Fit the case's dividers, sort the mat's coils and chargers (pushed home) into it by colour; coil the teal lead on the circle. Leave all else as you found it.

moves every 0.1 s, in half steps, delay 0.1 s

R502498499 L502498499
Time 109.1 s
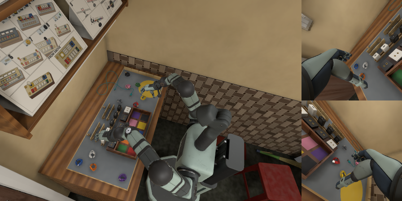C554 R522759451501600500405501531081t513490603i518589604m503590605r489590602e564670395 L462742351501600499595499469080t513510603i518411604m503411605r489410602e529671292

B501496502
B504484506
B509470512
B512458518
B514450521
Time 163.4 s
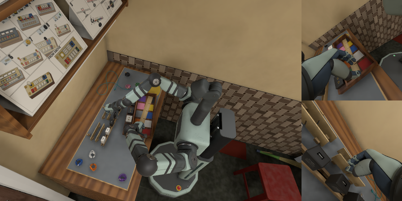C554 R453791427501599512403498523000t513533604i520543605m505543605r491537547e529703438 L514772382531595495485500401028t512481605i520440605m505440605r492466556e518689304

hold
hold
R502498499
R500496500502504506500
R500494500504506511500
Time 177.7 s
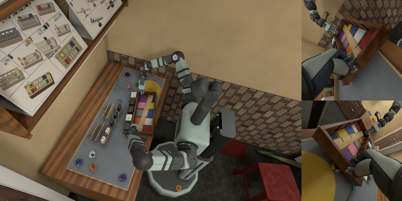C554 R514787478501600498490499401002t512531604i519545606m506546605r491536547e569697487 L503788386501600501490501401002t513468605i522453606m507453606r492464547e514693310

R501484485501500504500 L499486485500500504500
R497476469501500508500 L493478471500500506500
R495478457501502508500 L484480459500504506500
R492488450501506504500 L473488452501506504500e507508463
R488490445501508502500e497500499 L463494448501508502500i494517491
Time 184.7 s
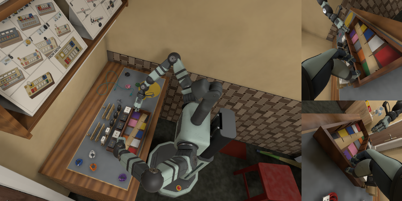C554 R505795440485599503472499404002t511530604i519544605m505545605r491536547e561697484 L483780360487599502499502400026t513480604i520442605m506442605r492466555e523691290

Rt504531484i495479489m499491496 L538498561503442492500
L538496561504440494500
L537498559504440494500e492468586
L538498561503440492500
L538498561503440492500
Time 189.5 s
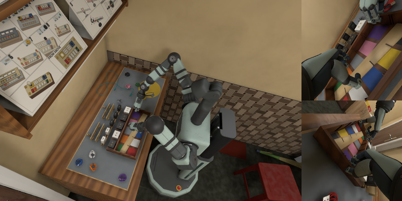C554 R505795441485599503473499404002t512531604i519545605m506545605r491536547e561697484 L502791392500600500589500454032t513491592i513430593m505463562r492466555e525682347

L499542498
L499532498
L502526499
L502522499
L501512497
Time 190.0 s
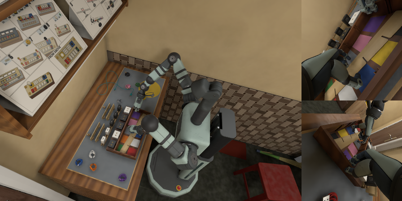C554 R505795441485599503473499404002t512530604i519545605m506545605r491536547e561697484 L501802392500600499589500454032t513491592i513430593m505463562r492466555e521690353

hold
hold
Lt499501500
L502500499
L502502499
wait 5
Lt500496499i500503499
Lt501495499i501505499
hold
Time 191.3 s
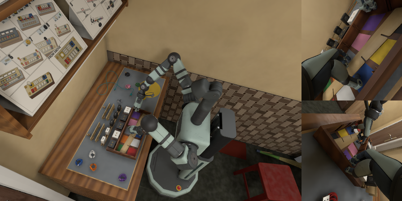C554 R505795441485599503473499404002t512530604i519545605m506545605r491536547e561697484 L501803392500600499589500454031t512491591i513431592m505463562r492466555e520691354

Lt501497499i501504499
L501500497t501495500i501505500
Li500505500
L502500499i499500500
Lt500501500i500502500
Lt500498499i501505499m500500499r500500499
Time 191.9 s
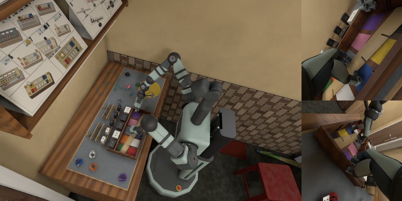C554 R505795441485599503473499404002t512530604i519545605m506545605r491536547e561697484 L501803392500600499589500454022t513485591i513437591m505463562r492466555e520692354

L501502497m500500497r500500498
Lt500496499
Lr500500498
Lm500500498
hold
hold
L502500499
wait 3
L501502497
hold
hold
L502498499
L502494499
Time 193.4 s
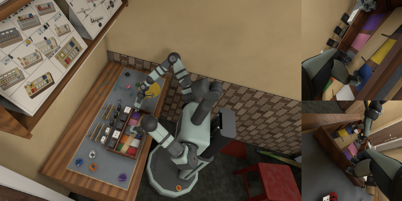C554 R505795441485599503473499404002t512530604i519545605m506545605r491536547e561697484 L501803392500600499589500454022t514485591i514438591m505463558r492466552e520692354

L501490497
L501488497t500495499i501507498r500499499
hold
L502496499t500493498i501508497m500500499r500499498
hold
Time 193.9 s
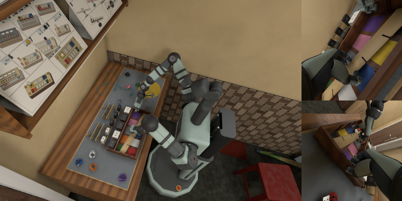C554 R505795441485599503473499404002t512530604i519545605m506545605r491536547e561697484 L501801392500600499589500454022t514485591i514438592m505463558r492465552e520690353

Lt500492498i501509497m500500498r500500498
L501498497
L501494497t500490497i501511496m500500498
L501490497
L501488497t501489497i502512496m500499498r500499499
L501488497
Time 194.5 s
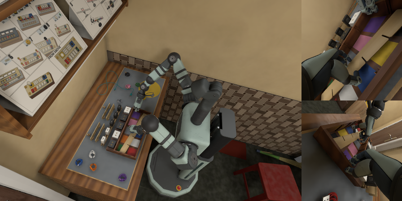C554 R505795441485599503473499404002t512530604i519545605m506545605r491536547e561697484 L501800392500600500589500454022t513485591i514438592m505463555r492465549e521689353

L501488497t501488496i502513495m500499498r500499498
L502486499
L502486499
L501488497
Rt506531484i495477487m499493497 L501488497
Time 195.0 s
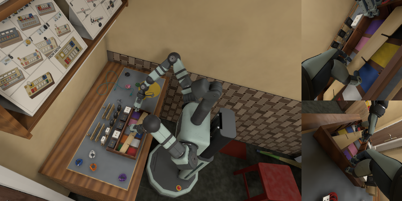C554 R505795441485599503473499404002t512530604i519545605m506545605r491536547e561697484 L501797392500600499589500454022t514485591i514438592m505462553r492464547e522687351

L501488497
L501488497
L501488497
L502486499
L502486499
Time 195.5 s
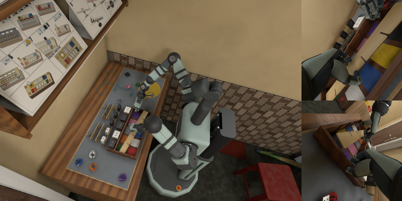C554 R505795441485599503473499404002t513530604i520545605m505546605r491536547e561697484 L501794392500600500589500454022t514485591i514438592m505462553r492464547e524684349

L501488497
L501488497
L502488499
L502488499
L501486497
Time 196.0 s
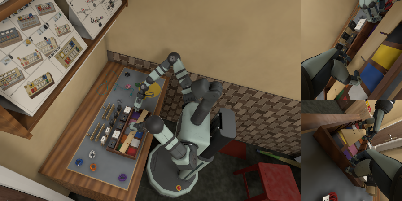C554 R505795441485599503473499404002t513530604i520545605m505546605r491536547e561697484 L501791392500600499589500454022t514485591i514438592m505462553r492464547e525682348

L501488497
L502492499
hold
hold
hold
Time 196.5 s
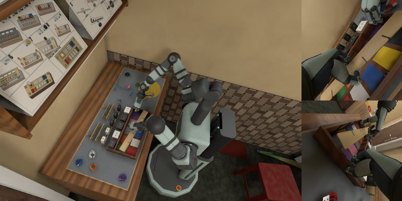C554 R505795441485599503473499404002t513530604i520545605m505546605r491536547e561697484 L501789392500600500589500454022t514485591i514438592m505462553r492464547e526680347

R502496499
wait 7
R502498499t503522490i496483491m500494497
Rt501507498i499495498m500498499
Rt500499500i500501500m500501500 Lt499488496
hold
Rt500499500m500501500
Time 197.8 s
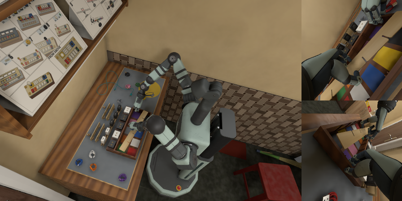C554 R505795441485599503473499404005t512529605i520547606m505547606r491536547e561697484 L501789392500600499589500454022t514485591i514438592m505462553r492464547e526680347

Ri500500499
Rt500497500i499502500m500503500
Rt500494499i500509499m499507499r500499503
Rt500493500i500512499m500509499r500498505
Rt500495500i500508500r500498505
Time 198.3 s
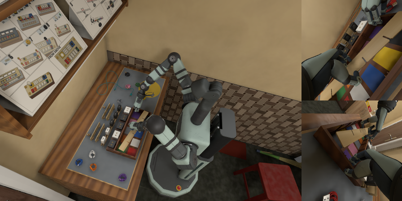C554 R505795441485599503473499404014t512525604i520552605m505552605r491535549e561697484 L501789392500600499589500454022t513485591i514438592m505462553r492464547e526680347

Rt500498500i500503500m500503500r500499505
Ri500499500
hold
Ri500499500r500500501
Rr500500501
hold
R501494497
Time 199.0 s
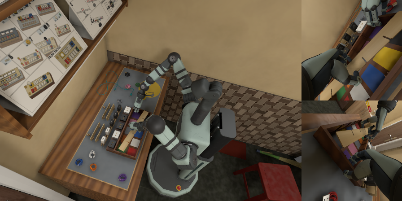C554 R505795441485599503473499404022t512522604i520557605m505557605r491534555e561697484 L501789392500600499589500454022t513485591i514438592m505462553r492464547e526680347

R501474497
R503452497
R504432499500502500500
R502418506499508498500
R503412518496524495500
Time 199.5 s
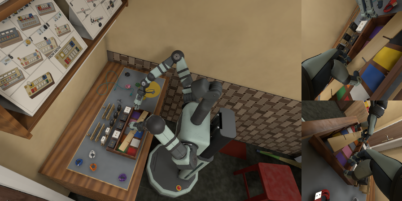C554 R505783441485599503471499404022t512522604i520557605m505557605r491534555e566692483 L501789392500600499589500454022t513485591i514438592m505462553r492464547e526680347

R504412528495540493500 L501494497
R505412535495552491500 L499474498
R506416538494556489500 L497454499499498498500
R507424536494554489500 L496448500496494491500
R506432532495550491500e546502508 L494452500494490483500
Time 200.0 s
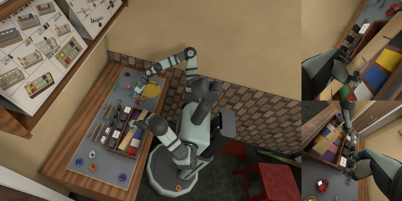C554 R506760450494600503434498425022t512522604i520557605m505557605r491534555e585684483 L501782392502600499590498456022t513485591i514438592m505462553r492464547e529677344

R502438529495544491500e534532532 L494460500490484474500
R502446529495538493500e519540533 L493466503488480468500
R503464520498526494500e509524518 L491472504488478464500
R502482506 L491478499488478462500
R501494497500502500500 L492482497490476461500
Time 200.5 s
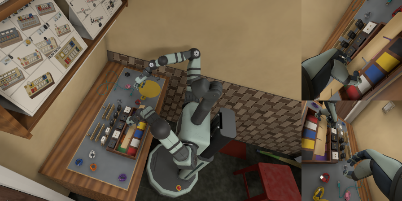C554 R507747457501600499413500451022t512522604i520557605m505557605r491534555e594689488 L499772393530595492591469473022t513485591i514438592m505462553r492464547e530675339

L493486498491476460500
L493490498493476460500
L491492499494476462500
L491494499496476461500
L493494498498478460500
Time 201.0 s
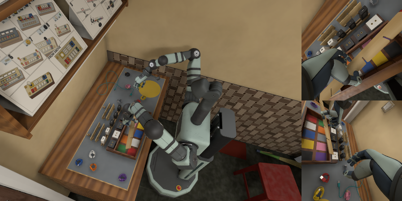C554 R507747457501600499413500451022t512522604i520557605m505557605r491534555e594689489 L497769394564577497577436496022t513485591i514438592m505462553r492464547e524681341

L492494497500478461500
L492494497502476461500
L492496497505476462500
L492496497507476461500
L494494496509476460500
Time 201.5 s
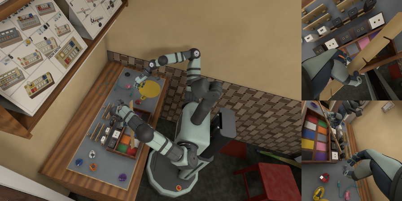C554 R507747457501600499413500451022t512522604i520557605m505557605r491534555e594689489 L496767394586548516547412508022t513485591i514438592m505462553r492464547e515691340

L494494496509476462500
L494494496512476463500
L496496495512476463500
L497496497511478468500
L497496497511482472500
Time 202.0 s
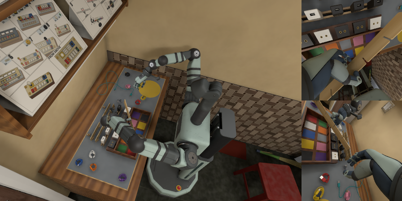C554 R507747457501600499413500451022t512522604i520557605m505557605r491534555e594689489 L494764394591513540512401505022t513485591i514438592m505462553r492464547e506703332

L499496496507488480500
L501498497505492490500
L504498499502496495500
hold
hold
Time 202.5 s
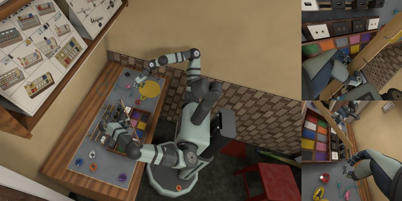C554 R507747457501600499413500451022t512522604i520557605m505557605r491534555e594689489 L493764394588499548498400501022t513485591i514438592m505462553r492464547e503710327

R501498497
hold
hold
R493498475t500501500i500499500m500499500e480496497
R482498451500502500500t500503500e461494493
R472500431t501513497i499494499m500494498r500500498e444492489
